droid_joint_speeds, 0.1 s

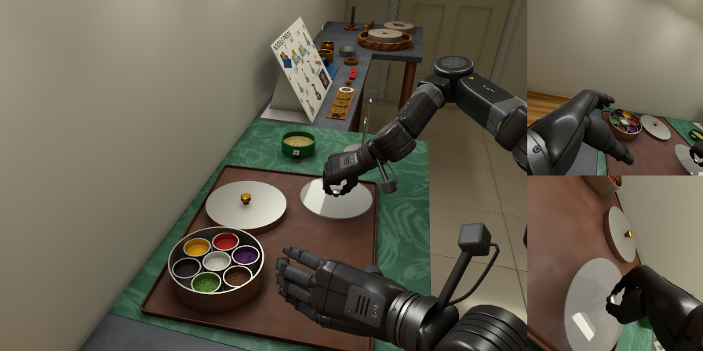R joints 119 75 -121 132 43 -79 55, 427 -369 39, 1 -42 -91, 100 1 0, 6, tips 15 31 124, 15 61 125, 7 44 69, -10 40 61, -21 40 55. L joints 51 36 -10 120 68 -70 61, 501 120 260, 13 -85 -50, -97 0 -24, 96, tips 15 12 123, 21 -106 124, 4 -106 125, -13 -107 122, -28 -104 102. Torso joints 224. Camera 565 547 676, 4 -84 -54, -100 -5 -1

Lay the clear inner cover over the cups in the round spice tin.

[0.29, 0.01, 0.33, -0.03, 0.47, -0.10, -0.46, 1.00, -0.004, -0.026, 0.024, -0.006, 0.019, 0.026, 0.001, 0.001, -0.010, 0.000, 0.000, 0.000, -0.005, -0.002, -0.017, 0.00, 0.00, 0.00, 0.00, 0.00, 0.00, 0.00, 0.00, 0.000, 0.000, 0.000, 0.000, 0.000, 0.000, 0.000, 0.000, 0.000, 0.000, 0.000, 0.000, 0.000, 0.000, 0.000, 0.000]
